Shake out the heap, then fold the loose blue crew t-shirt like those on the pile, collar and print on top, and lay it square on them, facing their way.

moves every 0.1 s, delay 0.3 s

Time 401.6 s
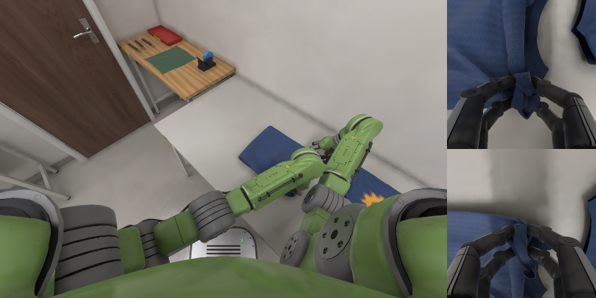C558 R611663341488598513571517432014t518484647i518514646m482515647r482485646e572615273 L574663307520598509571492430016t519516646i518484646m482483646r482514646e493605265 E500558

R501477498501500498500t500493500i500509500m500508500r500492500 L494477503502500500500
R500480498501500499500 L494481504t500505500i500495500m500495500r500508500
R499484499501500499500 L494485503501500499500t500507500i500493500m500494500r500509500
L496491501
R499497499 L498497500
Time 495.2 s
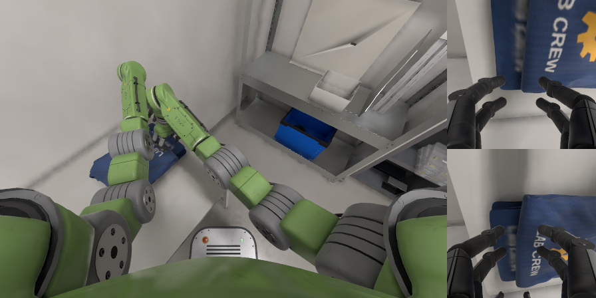C559 R439648350480598497441486421047t518469646i518532647m482531647r482469647e503597294 L404649383481598497441486421047t518532647i518469647m482469646r482531647e435597310 E500558

hold
hold
hold
R501501497499500500500t500502500i500498500m500497500r500502500 L499501497499500500500t500498500i500502500m500502500r500498500
R502504496498500499500t500505500i500495500m500495500r500505500 L498503498t500495500i500505500m500504500r500495500
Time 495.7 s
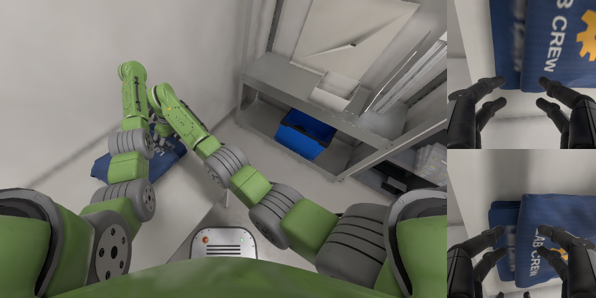C559 R439649351480598497441486421047t518469646i518532647m482531647r482469647e503597295 L405649384481598497441486421047t518532647i518469647m482469646r482531647e435596311 E500558

R503507496497500499500m500495500r500505500 L496506499498500500500m500504500
R502509495496500499500t500505500i500495500m500495500r500505500 L495508499497500500500t500495500i500505500m500504500r500495500
R502511495495500499500i500496499m500495499r500504499 L495510498496500501500t500497499i500505499m500504499r500495499
R501511496495500499500t500513496i500482494m500481494r500519494 L496510497496500501500t500487496i500519494m500519494r500481494
R502511497496500499500t500503499i500496499m500495499r500505499 L498509498t500498500i500503500m500502500r500497500
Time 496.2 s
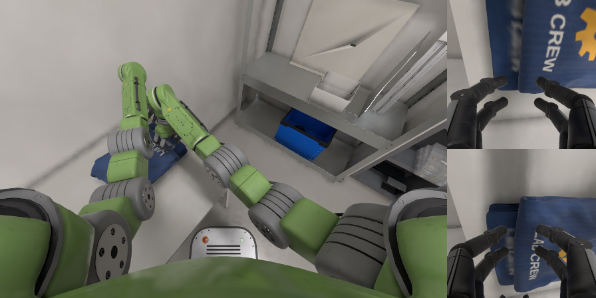C558 R440650350481598495441484421039t518473646i518528646m482527647r482472647e504596296 L404651384481598495441485421039t518528647i518473646m482472646r482527647e435596312 E500558

R502510497t500498501i500503502m500504502r500497502 L499509498499501500500t500490497i500513496m500513496r500486496
R501511498499500500500m500509503r500491503 L501510498t500505502i500491503m500492503r500509503
R501511498 L501511498500500500500
R501511498500500500500 L501512498
R501511498 L501511498i500496501
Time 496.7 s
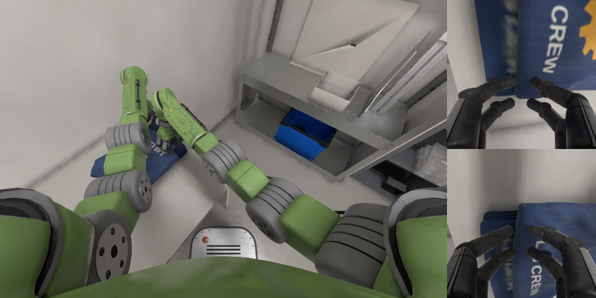C559 R440657348483598487440479423027t518478646i518521646m482520646r482480646e502595298 L401657383481598489441480422015t518517644i518486644m482485643r482513644e434594315 E500558

R501509498 L501508498
R502506499 L502506498
R502503499
Lt500501500
hold
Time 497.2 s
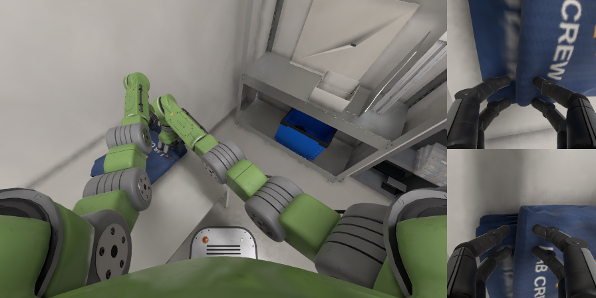C559 R440663348483598487440479423031t518477647i518524647m482523647r482476647e502597298 L401663383481598489441480422031t518523646i518476647m482476646r482524647e433596315 E500558

Lt501500500
hold
L501500498
R501500498 L500502498
R501501498 L500503498
L500503498
R501501499i500499499 L500504497
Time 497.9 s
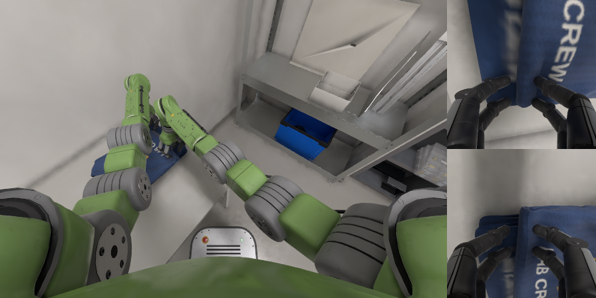C559 R440664348483598487440479423031t518477647i518524647m482524647r482476647e502597298 L401664383481598489441480422032t519524646i518476647m482476646r482524647e433596315 E500558

R501501499 Lt499499500
R501501499 Lt499499501
R501501499
L501503497t500499500
R501501498i500500501 Lt500499500i500498501
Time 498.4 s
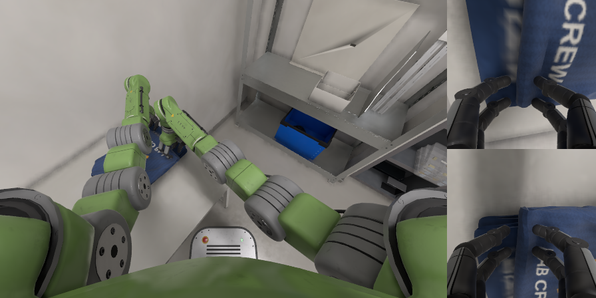C558 R439665348483598487440479423031t518477647i518523646m482524647r482476647e502597299 L401665383481598489441480422031t519524646i518477646m482476646r482524647e433596316 E500558

Rm500501500
Ri500500501 Lt500499500
L500503498
hold
hold
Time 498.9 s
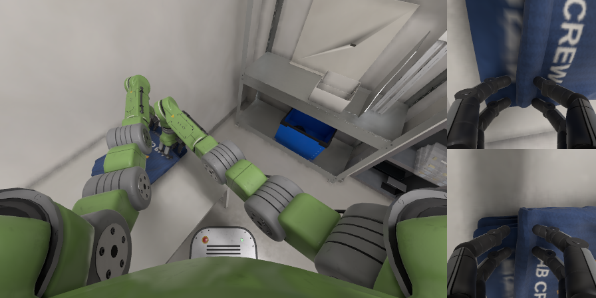C558 R439665348483598487440479423031t518477647i518524647m482524647r482476647e502597299 L401665383481598489441480422031t518524647i518477646m482476646r482524647e433596315 E500558

Li500497501
Rt500501500i500498500m500499500r500501500 Lt500497499i500499501m500501500r500499499
R500500499t500505500i500494500m500495500r500505500 L500503497t500494500i500504501m500505500r500495500
R499500498 L499503496
R499500497t500505500i500494500m500495500r500505500 L499503495t500495500i500505500m500505500
R499500496t500505500i500494500m500495500r500505500 L499503495t500493499i500505500m500505500r500495500
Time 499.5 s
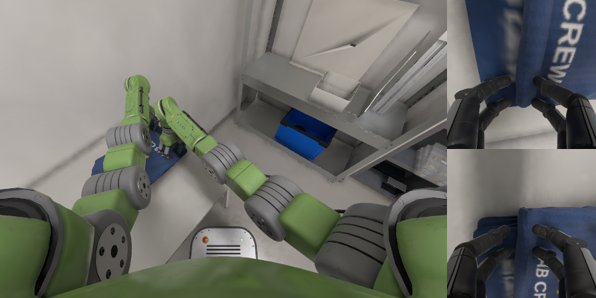C558 R439665348483598487440479423028t518478647i518522647m482523646r482477647e501597299 L401665383481598489441480422029t518522647i518478646m482478646r482523646e433596316 E500558

R499500496t500505500i500494500m500495500r500505500 L499503495i500505500m500504500r500495500
Rt500505500i500494499m500495500r500505500 L499503495t500499500i500505500m500505500r500495500
R500501498t500505500i500494499m500495500r500505500 L499503496i500506500m500505500r500495500
Rt500505500i500494500m500495500r500506500 Li500506500m500505500r500494500
R501501498t500506500m500495500r500506500 Li500506500m500505500r500494500
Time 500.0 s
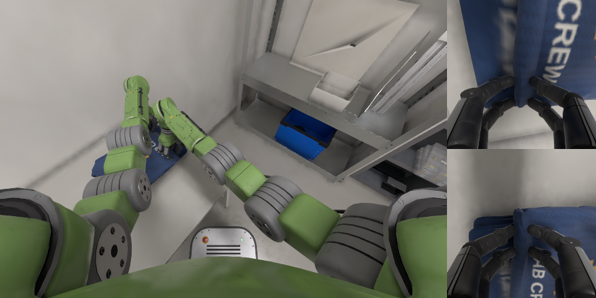C558 R438665347483598487440479423013t518486647i518515647m482516647r482484647e501597298 L400665382481598489441480422018t518517647i518483647m482484647r482516647e433597315 E500558

R501502498t500507499i500498499m500494499r500507499 Li500507499m500505500r500494499
Rt500508499m500494500r500507499 L500503497i500507499m500506500r500493499
Rt500502499m500493500r500508499 Li500507499m500506499r500493499
Rm500498499r500508499 Lm500507499r500493499
Rt500507497i500494498m500493497r500508497 Li500507499m500507499r500497499
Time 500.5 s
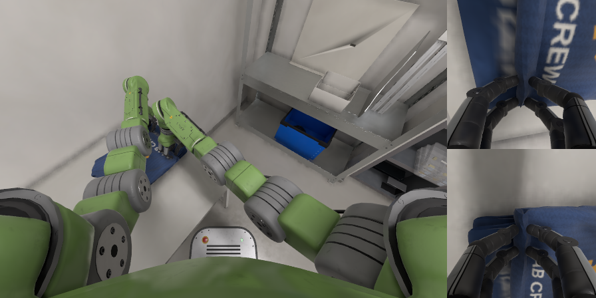C558 R438665347483598487440479423009t518491648i518516647m482513647r482489648e501597298 L399665382481597489441480422011t518517646i518490647m482490647r482511647e432598314 E500558

R501502498t500520491i500477489m500476487r500525486 Li500507499m500507499
Rt500530483i500462477m500461475r500538473 Li500508499m500508499r500497498
Rt500530479i500459471m500456468r500543466 Lt500497499i500507497m500507497r500491497
Ri500459472m500458469 Lt500484494i500524487m500524486r500472487
Lt500473486i500537472m500538472r500458473
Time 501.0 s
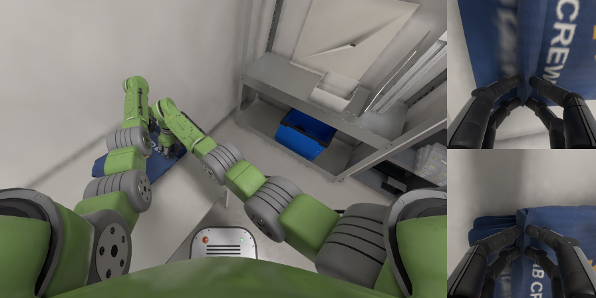C558 R438665347483598487440479423001t518495646i518512646m482510646r482492647e501597298 L399665382481597489441480422009t518518647i518493648m482493648r482513648e432598314 E500558

Lt501468482i500543464m500544463r500452464
Li500542466m500544464r500453465
hold
Lt500471483i500541466
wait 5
R501500498 L500502498
R501499499501500500500 L501501499501500500500
R501497500 L501499500502500500500
R502496501501500500500 L501497501502500500500
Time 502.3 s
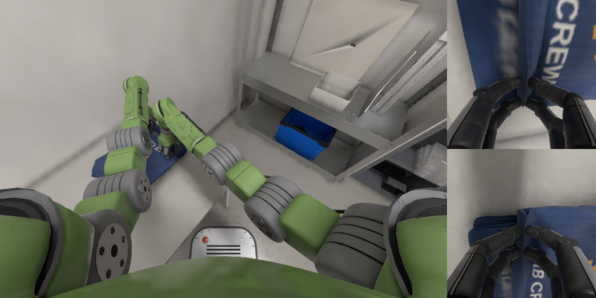C558 R438665347483598487440479423000t518496646i518512645m482509646r482492647e501597298 L399665382480597489441479422003t518514645i518496647m482495647r482511648e432598314 E500558

R502496503502500500500 L501497501502500500500
R502498503 L502498502
R502498503 L502499502
R503498504 L502498503501500501500
R504499505501500500500 L502499503
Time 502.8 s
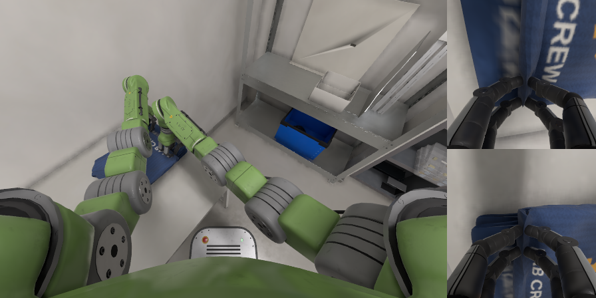C558 R439664348483598489440481422000t518496646i518511645m482509646r482493647e502598297 L400664383480598491441481422003t518514645i518496647m482495647r482511648e433598313 E500558

R504499505 L502499504501500500500
R503499505501500500500 L502498504
R503499506 L502499504502500500500
R504499506501500500500 L502499505
R504499506 L502499504
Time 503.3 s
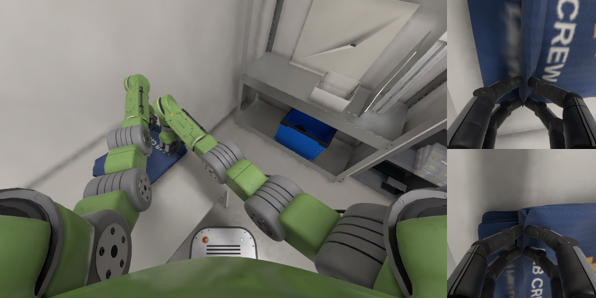C558 R439663351483598490440482422000t518496646i518511645m482509646r482493647e502596299 L400664385480598492441482422003t518514645i518496647m482495647r482511648e433596315 E500558

R503500504 L502498503
R503499503 L502499502
hold
hold
R501499499501500500500
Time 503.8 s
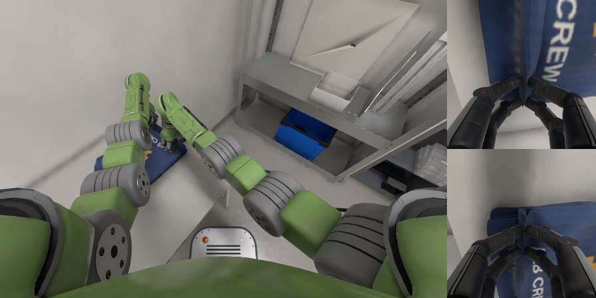C558 R440663354483598491440482422000t518496646i518511645m482509646r482493647e501594301 L401664388480598493441482421003t518514645i518496647m482495647r482511648e433594317 E500558

hold
hold
R502499499 L502499499
R503499500 L502499500501500500500
R503499502501500501500 L502499501
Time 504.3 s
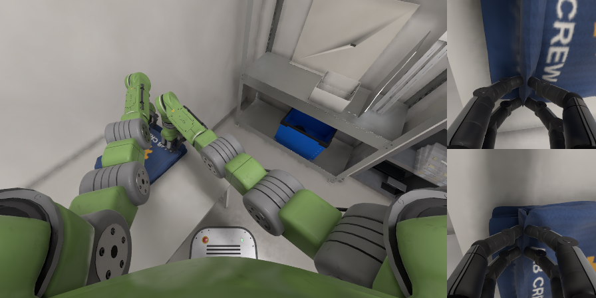C558 R440663355483598491440483422000t518496646i518511645m482509646r482493647e501593301 L401664388480598494441483421003t518514645i518496647m482495647r482511648e433593317 E500558

R503499504 L502499502
R504499504501500500500 L503498503502500500500
R504499504502501500500 L503498503
R504500504 L503499503
R504500504 L503498503502501500500
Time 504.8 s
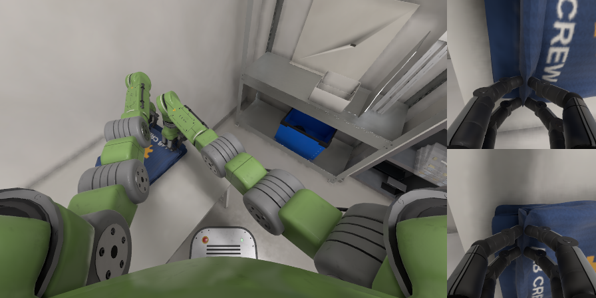C559 R441663357483598492440483421000t518496646i518511645m482509646r482493647e502593302 L401664390480598495441484421003t518514645i518496647m482495647r482511648e433592318 E500558

R504499505501500501500 L503498502
R503499505502500501500 L502499502
R503499504502500500500 L502498503501500501500
R504499504 L503498503502500501500
R504499504502500500500 L503498503
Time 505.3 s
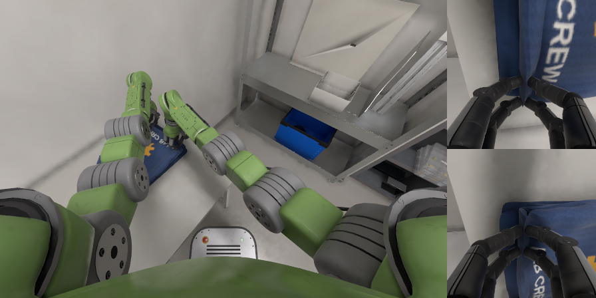C559 R442663360482598495440485422000t518496646i518511645m482509646r482493647e502593303 L402663392480598497440485421003t518514645i518496647m482495647r482511648e434590320 E500558

R504499504 L503499502
R504499503 L503498501501500500500
R503498503501500501500 L503498501
L502499500501500500500
hold
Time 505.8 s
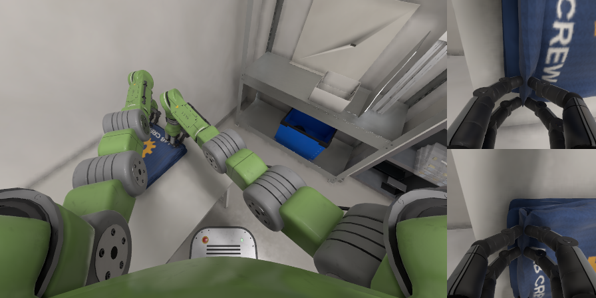C559 R443663363482598497440486421000t518496646i518511645m482509646r482492647e503591304 L403663395479598498440486421003t518514645i518496647m482495647r482511648e434587321 E500558

hold
hold
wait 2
L502498496
hold
hold
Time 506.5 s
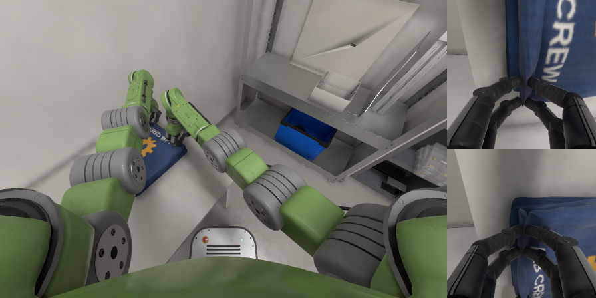C559 R443663363481598497440486421000t518496646i518511645m482509646r482492647e503591304 L403663395479598499440486421003t518514645i518496647m482495647r482511648e434586322 E500558

hold
Rt500524484i500465478m500464476r500536474 Lt500476487i500535473m500538471r500459472
R502499499t500504495i500486492m500486491r500514490 L502498497t500492496i500512490m500514489r500482489
Rt500482500i500510500m500512500r500487499 Lt500509501i500484499m500485498r500509498
Rt500476501i500519502m500520501r500479500 Lt501515501i500476500m500477499r500518499
Rt500476501i500523503m500523502r500476501 Lt501517502i500473502m500475501r500522501
Rt500489501i500514502m500514501r500486501 Lt500513501i500484501m500484501r500514501
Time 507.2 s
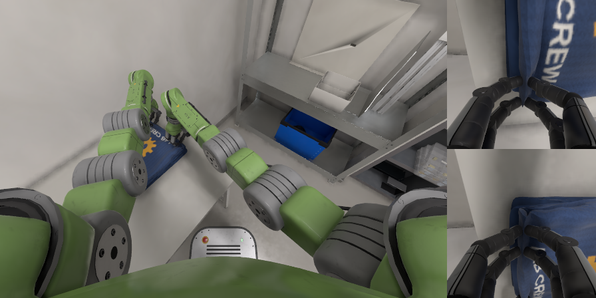C559 R443663363481598497440486421001t518494646i518511645m482509646r482492647e503591304 L403663395479598499440486421004t518514645i518495646m482493647r482511647e434587321 E500558

Rt500498500i500504500m500505500r500495500 L501498497t500505501i500495500m500495500r500505500
Lt500499500
R502498498m500499500r500501500 Lt500496499i500506499m500506499r500494499
L502498497t500486496i500521494m500521494r500479494
R503498498 Lt500477493i500533488m500533488r500467488
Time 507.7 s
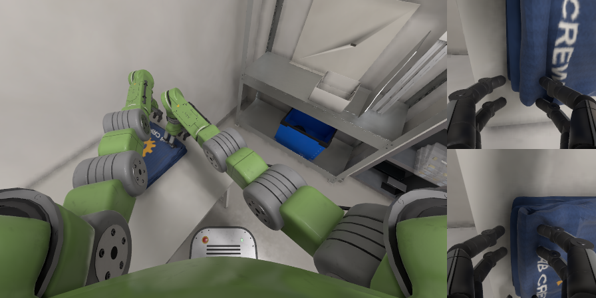C559 R443663363481598497440486421044t518470647i518530646m482530646r482470647e503591304 L403663395479598499440487421047t519533647i518469646m482469646r482530646e434587321 E500558

R503498498 Lt500503502i500494502m500494502r500506502
L502497497t500512504
R502498499 Lt500516504i500476506m500478506r500522506
R502498499 Lt500507501i500490501m500491501r500509501
L502498497t500501500i500497500m500497500r500503500
